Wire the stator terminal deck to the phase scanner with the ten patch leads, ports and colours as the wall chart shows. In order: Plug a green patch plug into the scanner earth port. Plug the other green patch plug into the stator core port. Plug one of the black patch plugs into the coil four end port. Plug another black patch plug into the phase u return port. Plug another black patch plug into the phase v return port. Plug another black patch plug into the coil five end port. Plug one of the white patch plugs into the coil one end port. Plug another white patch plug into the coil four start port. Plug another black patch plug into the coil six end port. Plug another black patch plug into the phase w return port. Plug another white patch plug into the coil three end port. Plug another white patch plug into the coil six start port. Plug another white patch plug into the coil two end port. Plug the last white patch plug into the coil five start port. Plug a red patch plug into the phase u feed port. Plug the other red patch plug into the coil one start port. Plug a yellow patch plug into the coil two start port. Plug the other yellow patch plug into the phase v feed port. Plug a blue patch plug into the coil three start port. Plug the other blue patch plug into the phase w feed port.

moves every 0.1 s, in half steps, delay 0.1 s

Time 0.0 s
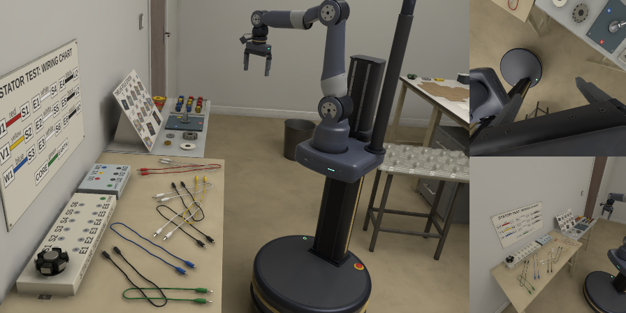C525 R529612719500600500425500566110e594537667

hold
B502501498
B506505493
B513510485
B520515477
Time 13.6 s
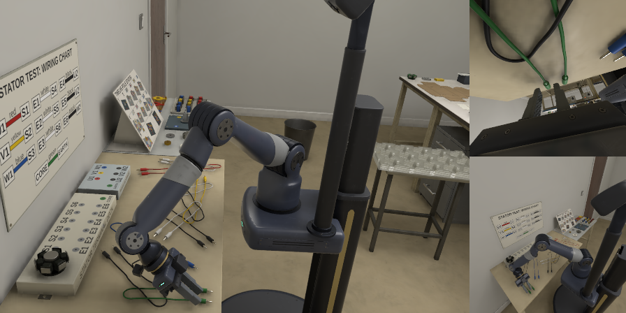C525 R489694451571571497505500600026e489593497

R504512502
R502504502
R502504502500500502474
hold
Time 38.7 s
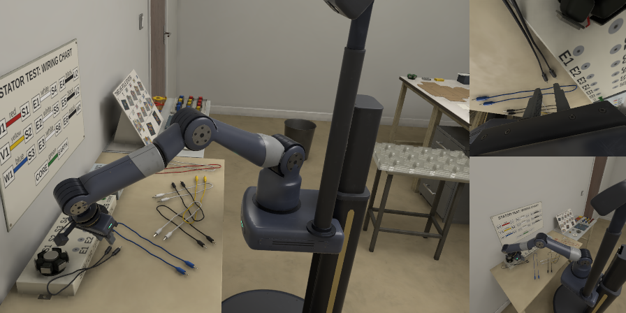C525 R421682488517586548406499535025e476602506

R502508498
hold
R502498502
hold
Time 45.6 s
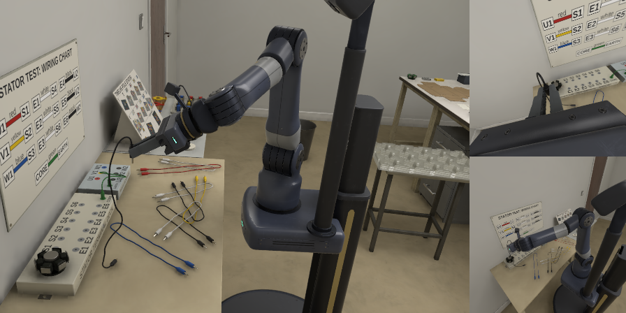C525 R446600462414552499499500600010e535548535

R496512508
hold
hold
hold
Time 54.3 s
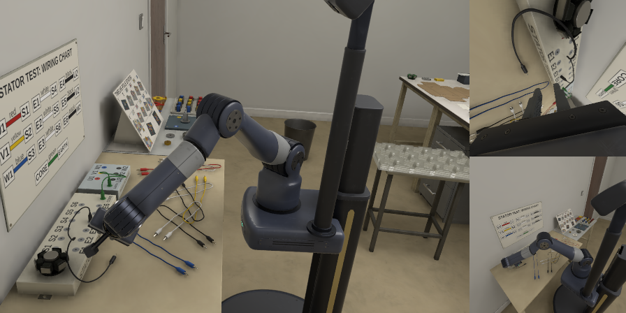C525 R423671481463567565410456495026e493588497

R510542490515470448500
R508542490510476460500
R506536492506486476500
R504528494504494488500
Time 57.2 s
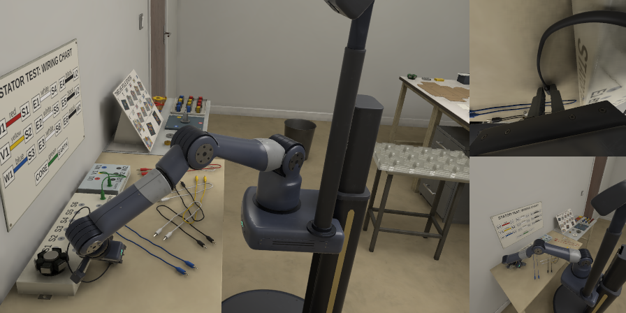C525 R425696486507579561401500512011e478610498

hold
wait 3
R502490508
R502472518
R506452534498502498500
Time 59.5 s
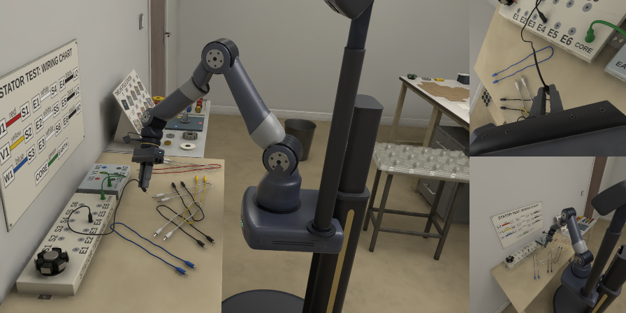C525 R432675558488580441426532559010e491566572

R467464600498550540500
R461468602504548538500
R455476599508542534500
R439490585510532528500
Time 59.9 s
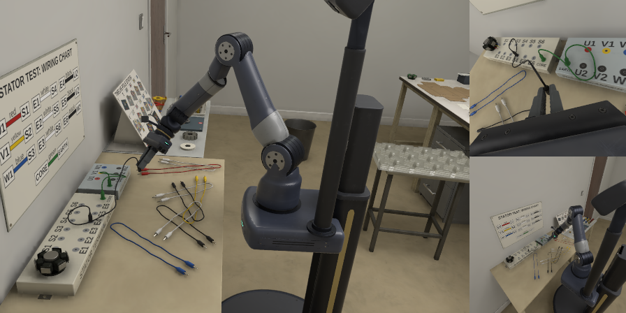C525 R425668577450570450442516580010e501562580

R427510561510522522500
R422528527508510514500
R424540497504500508500
R438538481502496504500
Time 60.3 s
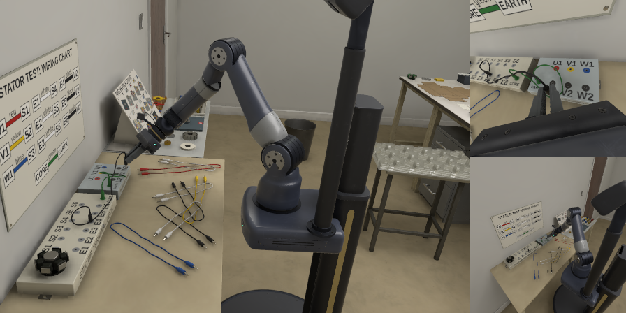C525 R408671591430563465455501589010e496567585

R456532480
R476522484500498502500
R488516490
R496508494
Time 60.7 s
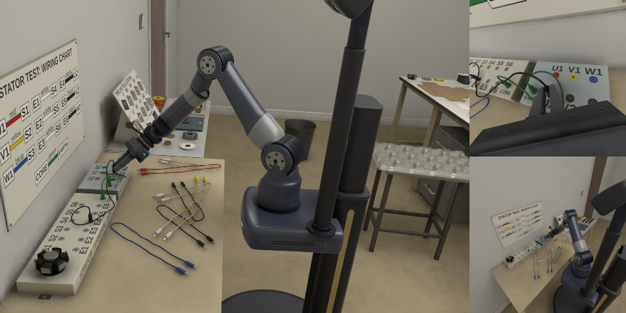C525 R400678588430561464454500589010e487574586

R498504498
hold
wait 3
R502498498
R502498496
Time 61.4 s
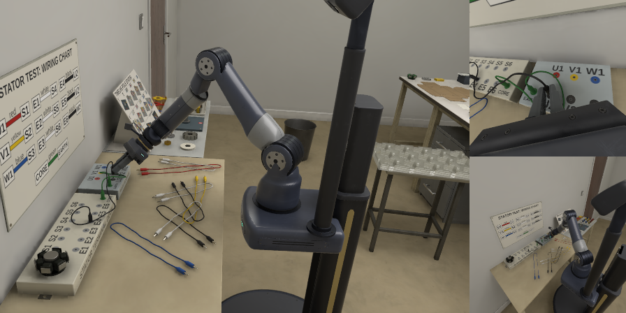C525 R399679588430561463454500589010e486575586

hold
hold
hold
R500502500
R500506498
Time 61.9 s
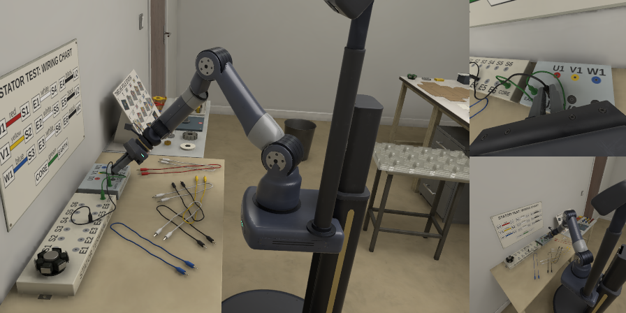C525 R399679587430561463454500589010e486575585

R500508498
R502510500
R502510500
R502512500
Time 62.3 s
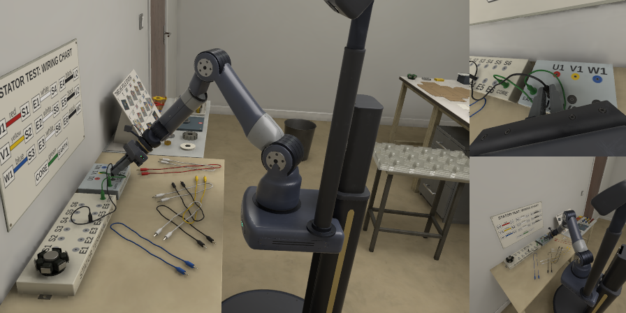C525 R399681587430561464454500589010e485576586

hold
hold
hold
R502512498
R502522498
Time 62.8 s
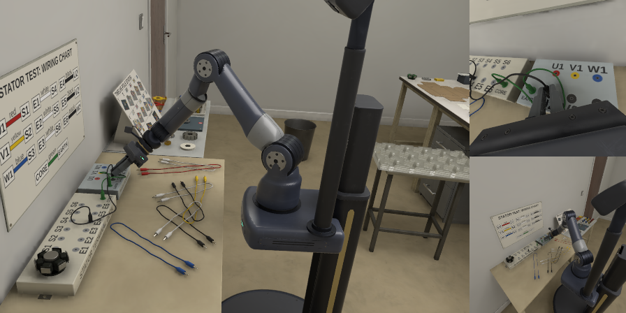C525 R399682587430561463454500589010e484577586

R502524498
R502526498
R502524498
hold
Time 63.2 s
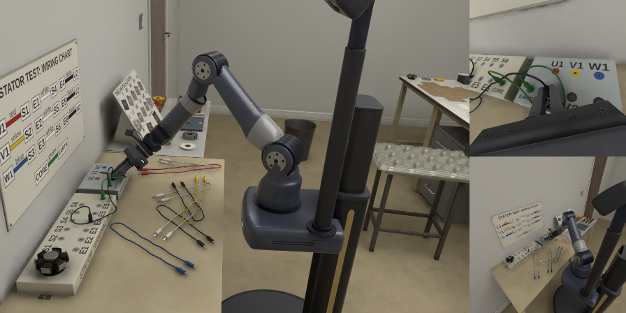C525 R399684587429560463454500589010e483579587

hold
R502508498
R502498498
hold
R502496498
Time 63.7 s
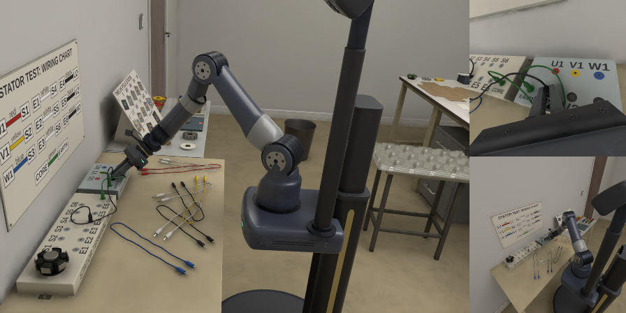C525 R399684587429560463454500589010e483579587

hold
hold
R502496498500500500515
hold
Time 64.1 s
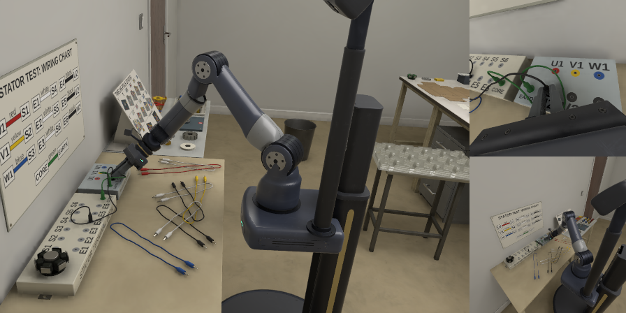C525 R399684587430562464454500589010e483579587

hold
hold
hold
hold
hold
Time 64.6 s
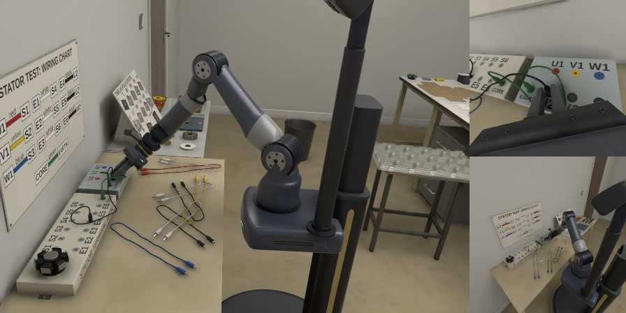C525 R399684587430562464454500589019e483578586

hold
R508496504
R518486508
R530470514
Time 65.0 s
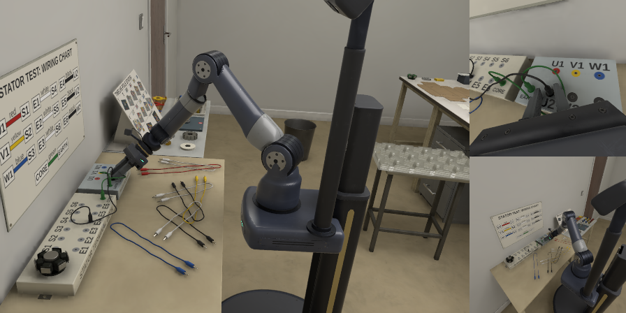C525 R399684587430562464454500589025e484578587

R542454520
R550440525502500502500
R550424525506500502500
R556426507514496500500
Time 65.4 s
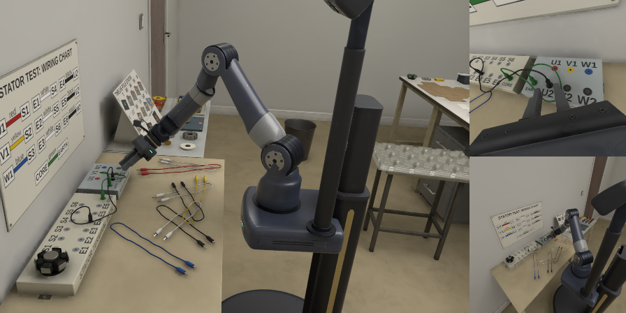C525 R408674592430561464454499589025e492570587

R568444479522486492500
R581466455526476484500
R587490443530470480500
R589506439532466478500
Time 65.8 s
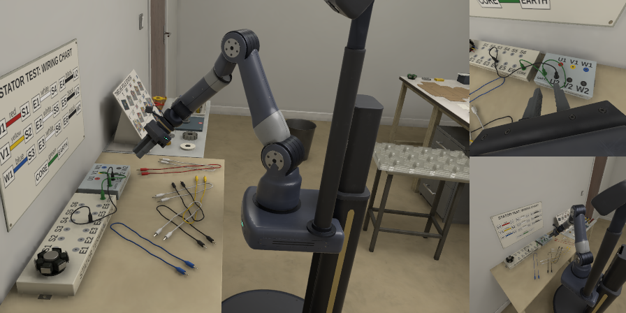C525 R422662588436570467445489583025e507558578

R589512439532464478500
R587516439534462478500
R587520439536458478500
R589524441536454480500
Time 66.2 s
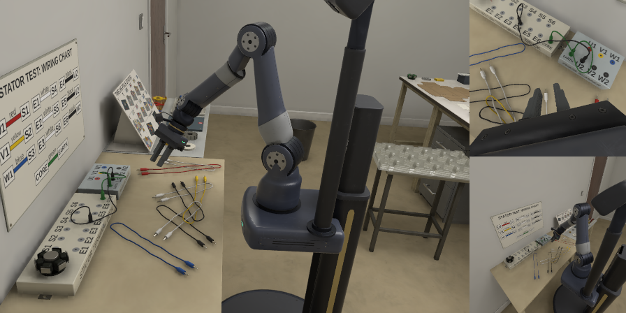C525 R442664575456586473424480561025e518551567

R587524443534450482500
R587528443534446482500
R585534447534444482500
R579540455530448482500
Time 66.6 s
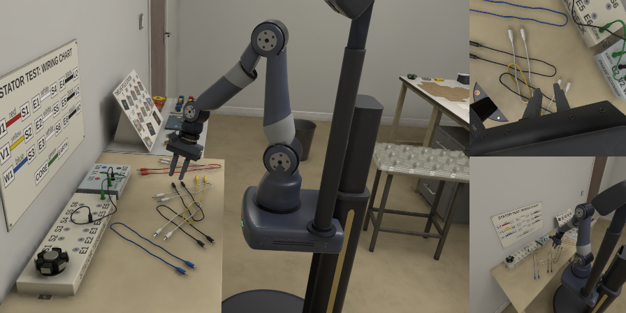C525 R459669564474595484406480529025e527548559

R574544461522452480500
R562540469514464482500
R548534477508476484500
R534528482504486486500
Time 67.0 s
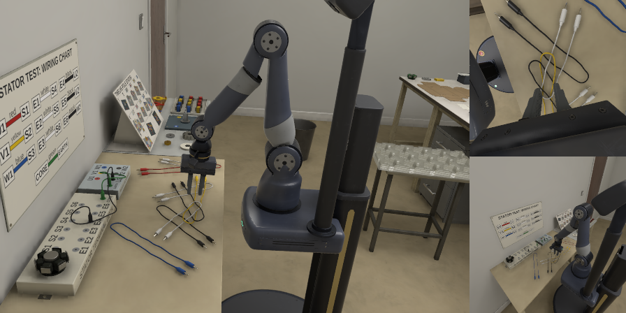C525 R477679553492600498401492486025e525548554

R522520490500494490500
R514510496
R506504498
R502502498500500500500
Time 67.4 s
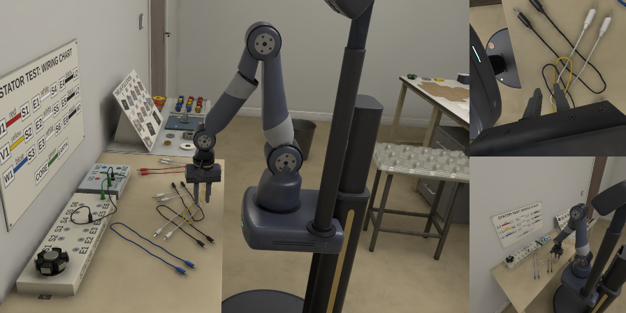C525 R483683551500600500402500479025e520549553

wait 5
R500500502
hold
R500500502
hold
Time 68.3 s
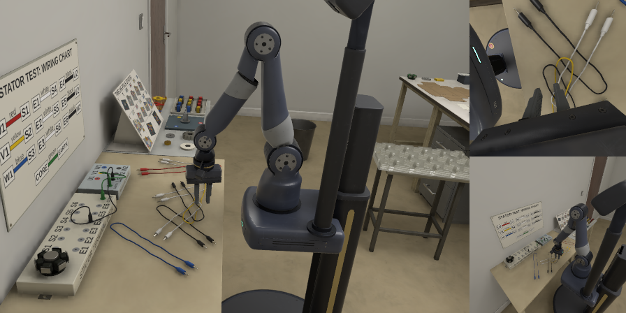C525 R483684550500600500402500479025e520549553

hold
R500508502500500500489
R502518500
R502530500
R502540500
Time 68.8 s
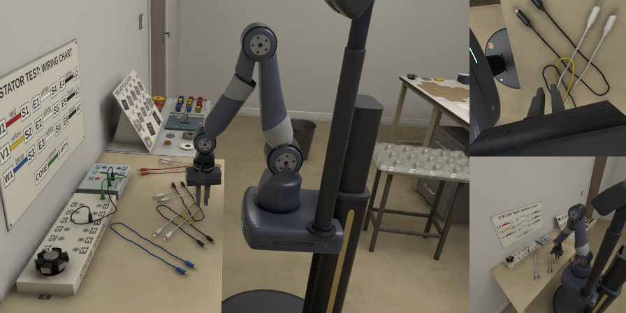C525 R483686551500600500402500479014e517550553

R502544502
R502542502
R502532500
R500520500
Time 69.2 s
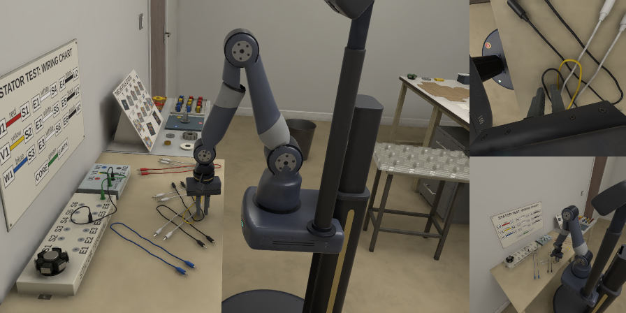C525 R483695551500600500402500479014e505555552

R500508500
hold
R502502502500498500486
hold
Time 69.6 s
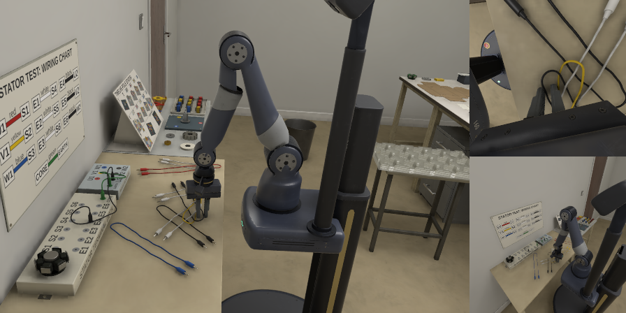C525 R483698551500600500402500479014e502557552

hold
hold
hold
hold
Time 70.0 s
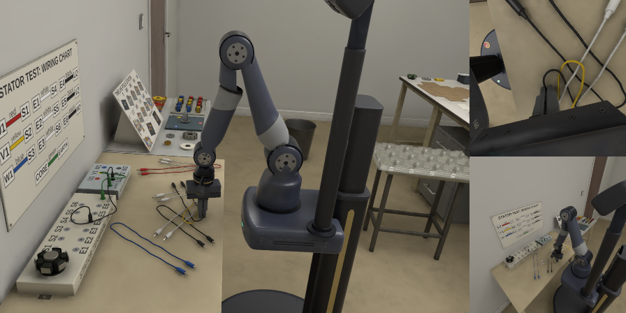C525 R483698551500600500403500478001e502557552

R502496490
R504490476
R506478462
R509466452
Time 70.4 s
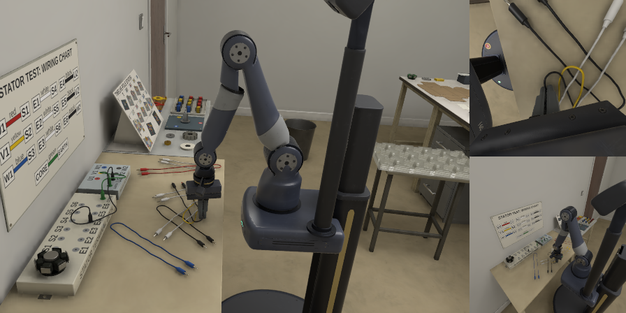C525 R484696547500600500402500478001e503556550

R509452448
R505440448
R501430454
R498424462
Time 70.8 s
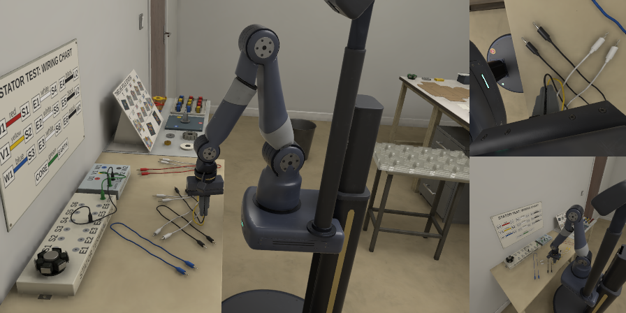C525 R485687537500600501403500478001e517551546

R494422474498502500500
R492420482498502502500
R490418488500500504500
R486416492500500506500
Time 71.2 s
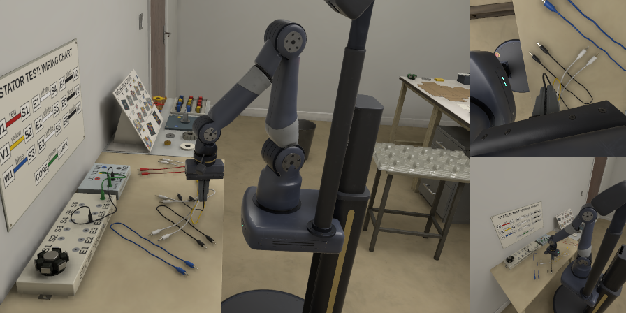C525 R483667530498600500402498478001e535546550

R484416494500500508500
R484416496500500508500
R484418496500500508500
R482418494500500508500
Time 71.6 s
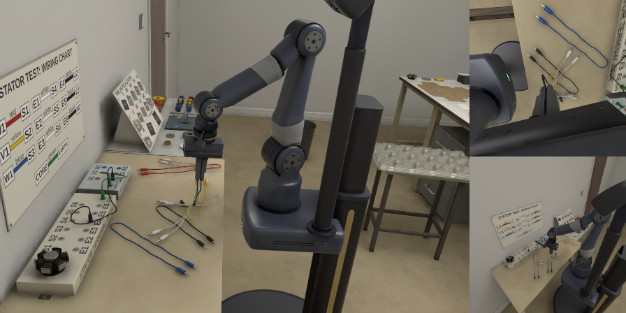C525 R480648528492600500403492478001e550546556

R482416494500500508500
R482416494500500506500
R482418494500500506500
R482418494500500508500
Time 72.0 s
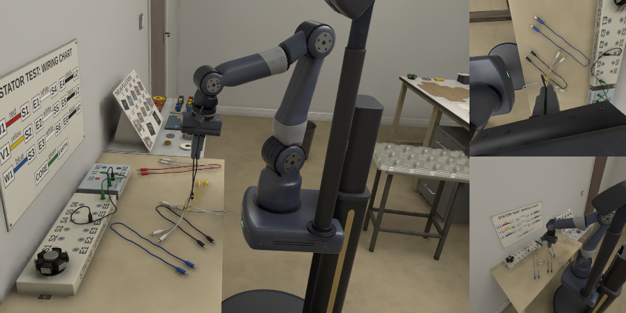C525 R476630527487599500403487478001e558547559

R482418496500500508500
R482418496500500508500
R480416494500500508500
R480416494500500508500
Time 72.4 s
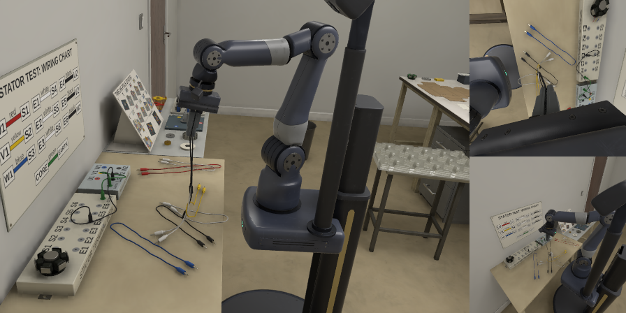C525 R473611525481598499404481478001e560547561

R480418494500500508500
R482418494500500506500
R482420496500500504500
R482424496500500504500
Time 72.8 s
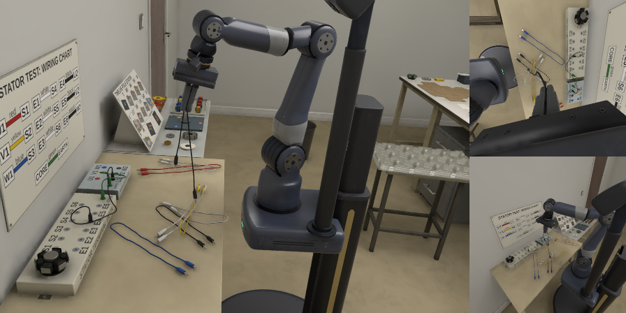C525 R469595524476597499405476478001e559547560

R486436496
R488448496
R492466498
R494478500
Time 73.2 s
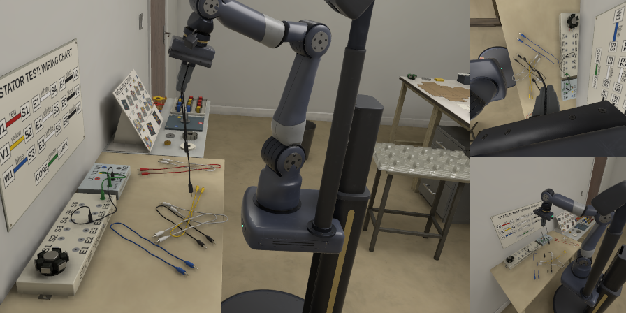C525 R466581523474597499406475478001e554546558

R498488500
R500494502
hold
R500498502
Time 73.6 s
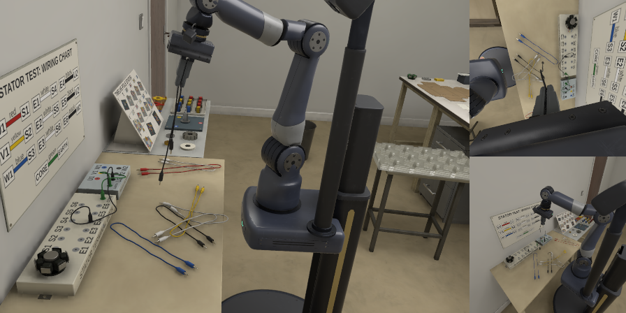C525 R465577523474597500406475478001e553546557

hold
hold
hold
hold
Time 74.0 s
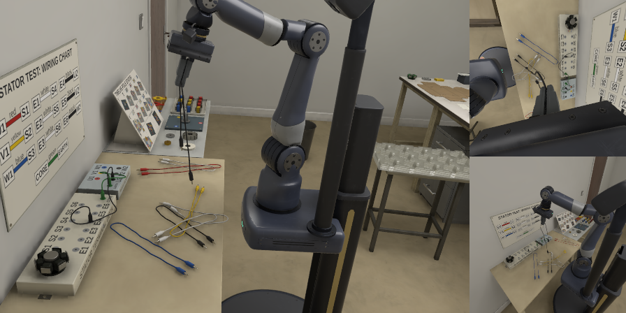C525 R465577522474597499406475478001e553546557

hold
hold
hold
hold
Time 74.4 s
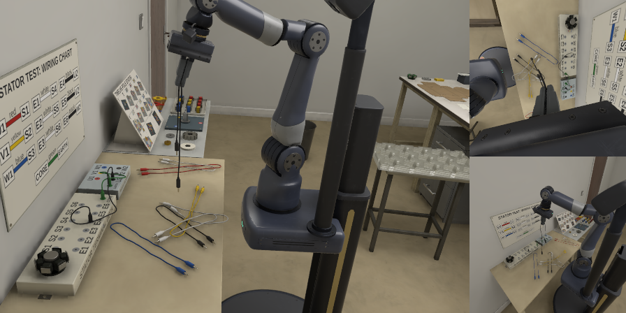C525 R465577522474597499406475478001e553546557

hold
hold
hold
hold
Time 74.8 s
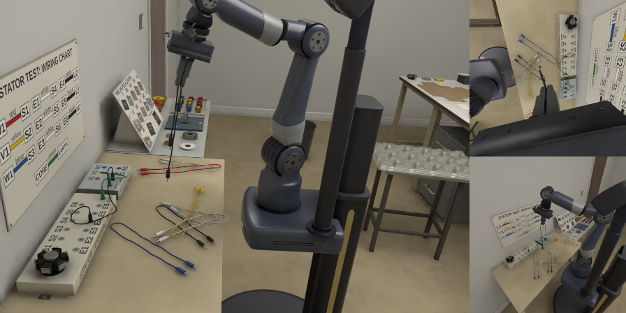C525 R465577522474597499406475478001e553546557

hold
hold
hold
hold
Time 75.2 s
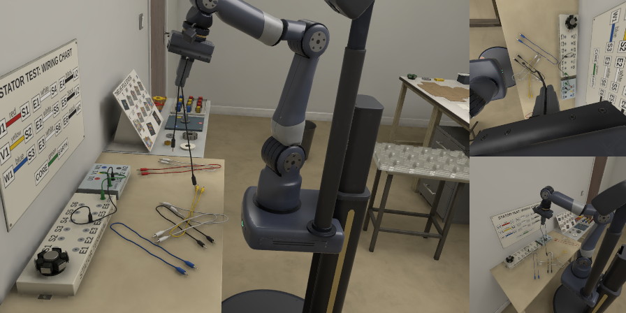C525 R465577522474597499406475478001e553546557

hold
hold
hold
hold
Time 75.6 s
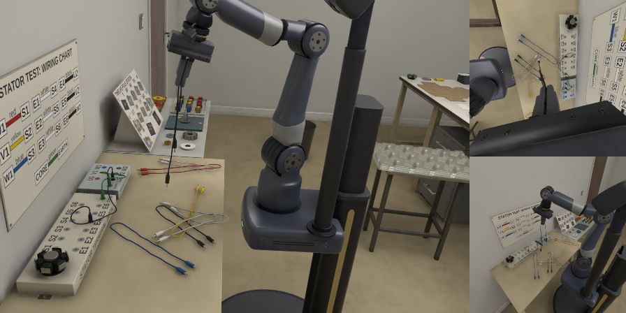C525 R465577522474597499406475478001e553546557

hold
hold
hold
hold
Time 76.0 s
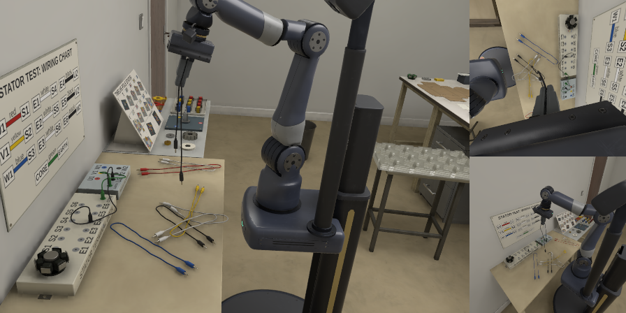C525 R465577522474597499406475478001e553546557

hold
hold
hold
hold
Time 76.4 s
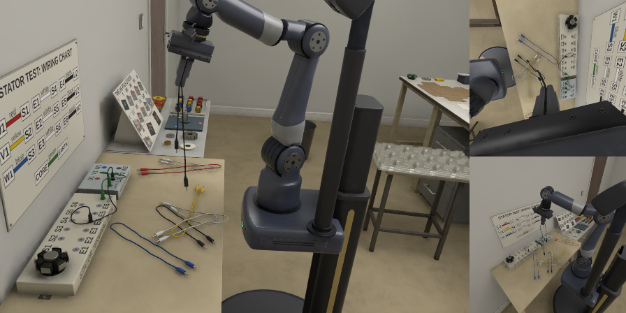C525 R465577522474597499406475478001e553546557

hold
hold
hold
hold
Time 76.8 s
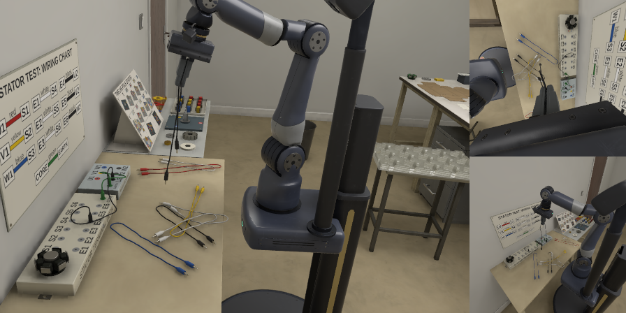C525 R465577522474597499406475478001e553546557

hold
hold
hold
hold
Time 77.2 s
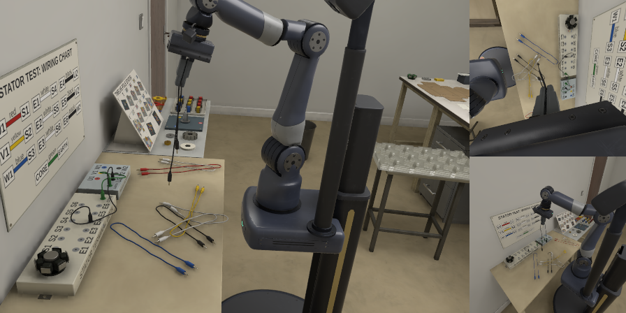C525 R465577522474597499406475478001e553546557

hold
hold
hold
hold
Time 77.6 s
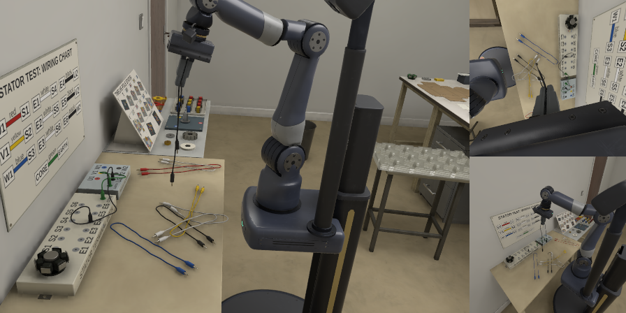C525 R465577522474597499406475478001e553546557

hold
hold
hold
hold
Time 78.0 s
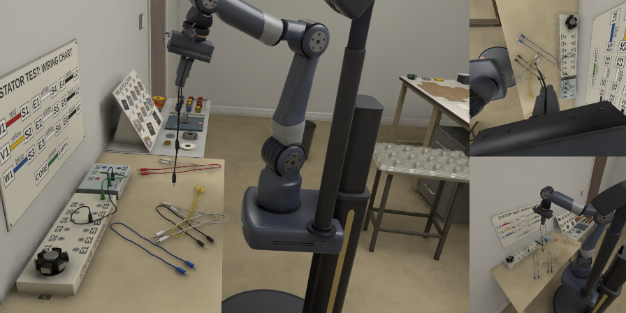C525 R465577522474597499406475478001e553546557

hold
hold
hold
hold
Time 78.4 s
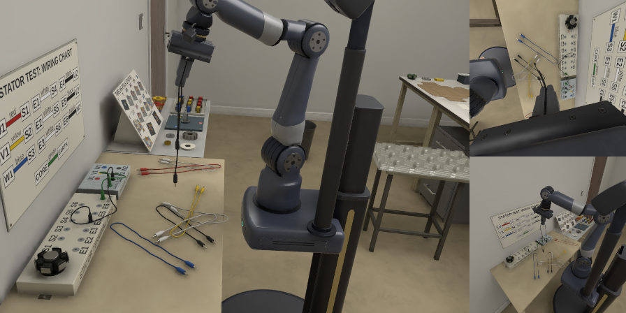C525 R465577522474597499406475478001e553546557

hold
hold
hold
hold
